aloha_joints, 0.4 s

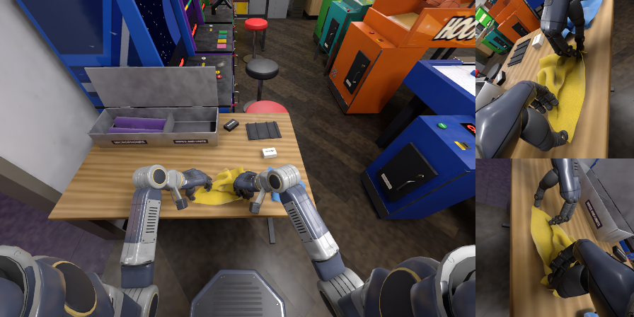R joints 29 12 -53 101 28 -76 -29, 418 -22 31, -1 -1 -100, 57 82 -1, 0, tips 15 44 122, 21 57 125, 4 57 125, -13 52 121, -28 54 109. L joints 44 7 -42 103 32 -83 -47, 431 143 30, 0 1 -100, -65 76 1, 47, tips 15 -16 124, 21 -78 126, 4 -77 126, -12 -77 122, -27 -80 109. Torso joints 605. Base. Head 0 52. Camera 108 0 659, 61 0 -79, 0 -100 0
[0.762, 0.130, -0.730, 1.793, 0.562, -1.455, -0.822, 0.49, 0.015, -0.016, 0.124, 0.021, -0.078, 0.126, 0.004, -0.077, 0.126, -0.012, -0.077, 0.122, -0.027, -0.080, 0.109, 0.513, 0.205, -0.921, 1.761, 0.480, -1.321, -0.509, 0.00, 0.015, 0.044, 0.122, 0.021, 0.057, 0.125, 0.004, 0.057, 0.125, -0.013, 0.052, 0.121, -0.028, 0.054, 0.109, 0.605, 0.000, 0.000, 0.000, 0.001, 0.908]

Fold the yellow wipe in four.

[0.766, 0.121, -0.728, 1.801, 0.558, -1.460, -0.827, 0.48, 0.015, -0.017, 0.124, 0.021, -0.077, 0.126, 0.004, -0.077, 0.126, -0.012, -0.078, 0.122, -0.027, -0.080, 0.109, 0.509, 0.210, -0.920, 1.776, 0.480, -1.336, -0.497, 0.00, 0.017, 0.061, 0.114, 0.020, 0.044, 0.120, 0.005, 0.051, 0.122, -0.013, 0.052, 0.121, -0.028, 0.054, 0.109, 0.605, 0.000, 0.000, 0.000, 0.002, 0.908]
